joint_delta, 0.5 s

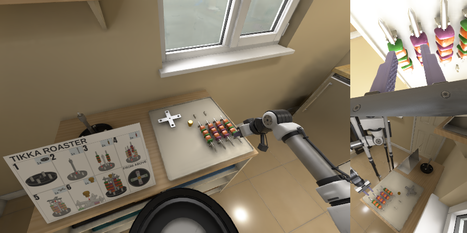R joints 94 85 -92 111 88 -67 -7, 685 -251 104, 36 18 -92, -40 92 2, 33. Torso joints 665. Base. Head 8 47. Camera 249 11 656, 67 10 -73, 14 -99 0

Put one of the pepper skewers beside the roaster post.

R507485497436524505382500 T498 B500500500
